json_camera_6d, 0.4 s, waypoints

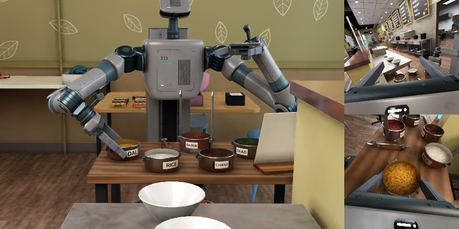R -177 128 1578, 70 68 21, 10 20 -98, 116. L 240 -243 1699, -49 24 -84, -87 -6 50, 128. Base. Camera 464, 0 -98 -20
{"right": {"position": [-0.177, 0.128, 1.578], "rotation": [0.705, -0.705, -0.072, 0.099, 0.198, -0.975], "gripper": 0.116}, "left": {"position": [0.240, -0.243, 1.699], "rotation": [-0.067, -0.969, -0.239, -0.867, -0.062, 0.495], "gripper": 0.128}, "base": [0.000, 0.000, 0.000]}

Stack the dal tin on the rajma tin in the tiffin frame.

{"right": {"position": [-0.172, 0.104, 1.573], "rotation": [0.706, -0.703, -0.084, 0.082, 0.199, -0.977], "gripper": 0.106}, "left": {"position": [0.244, -0.221, 1.691], "rotation": [-0.114, -0.959, -0.259, -0.832, -0.050, 0.552], "gripper": 0.128}, "base": [0.000, 0.000, 0.000]}
